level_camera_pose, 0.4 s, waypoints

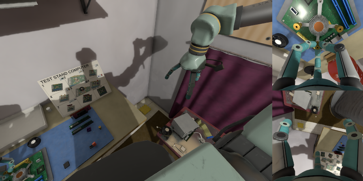R 220 329 374, 0 100 0, -90 0 -43, 142, tips 0 -82 147, 71 41 147, -71 41 147. L -583 604 75, 0 100 0, 48 0 -88, 10, tips 0 13 145, 11 -6 145, -12 -6 145. Base. Camera 1475, 0 71 70, 100 0 0
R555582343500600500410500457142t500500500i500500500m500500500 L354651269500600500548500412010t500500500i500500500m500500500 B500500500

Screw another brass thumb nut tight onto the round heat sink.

L355653269500600500548500412000t500494497i490503495m512505494
